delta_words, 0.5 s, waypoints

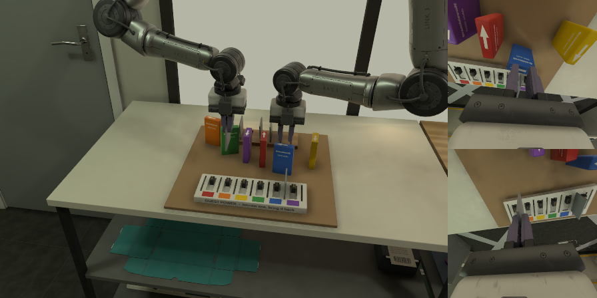R 5 503 905, 0 100 0, 98 0 -17, 3. L 171 552 933, 0 100 0, 99 0 -17, 17. Base. Camera 692, -1 54 84, 100 1 0

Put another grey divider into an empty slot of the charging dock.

R left 27 down 78 near 71 tipaway 0 close 3 L right 12 down 10 away 147 tipaway 0 B500500500
